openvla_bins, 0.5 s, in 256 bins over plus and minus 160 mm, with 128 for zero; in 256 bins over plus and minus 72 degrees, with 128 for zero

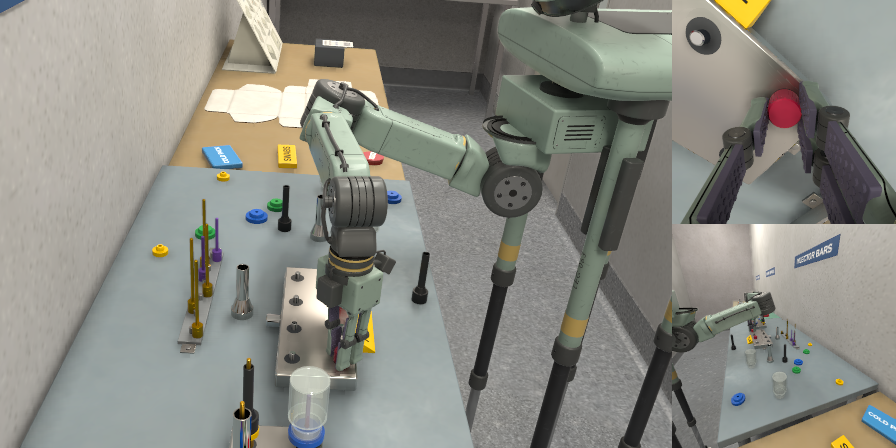R 8 187 1062, -8 88 47, 67 39 -63, 22. Base. Camera 715, 7 -88 -47

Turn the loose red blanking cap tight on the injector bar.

128 128 128 120 216 176 0 128 128 128
